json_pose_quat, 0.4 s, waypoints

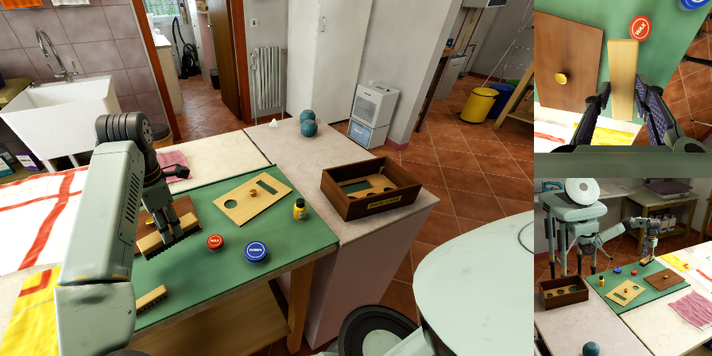R 645 234 134, 0 0 -100, -97 -25 0, 40. Base. Camera 204 181 567, 71 -34 -62, -45 -89 -3
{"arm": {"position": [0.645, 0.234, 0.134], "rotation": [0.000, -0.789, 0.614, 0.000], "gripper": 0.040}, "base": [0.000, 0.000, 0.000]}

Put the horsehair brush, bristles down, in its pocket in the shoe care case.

{"arm": {"position": [0.642, 0.090, 0.151], "rotation": [0.002, -0.759, 0.651, -0.002], "gripper": 0.034}}
